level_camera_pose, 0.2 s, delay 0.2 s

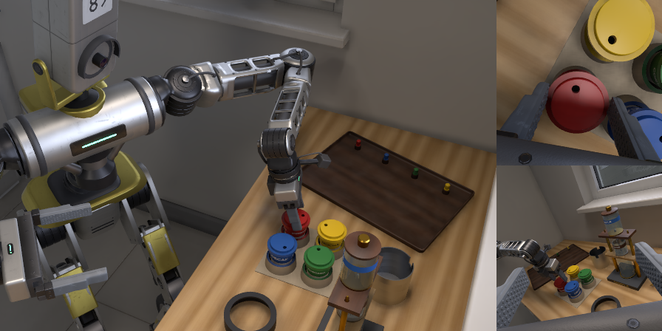R -232 635 573, 93 7 37, 35 14 -92, 110. L 111 943 933, 25 97 -3, -13 0 -99, 62. Base. Camera 1025, 0 65 76, 100 0 0
R442659393593507537535514408110 L528736483525597497487500401062 B500500500

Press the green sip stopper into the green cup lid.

L536730488526596497489500401052
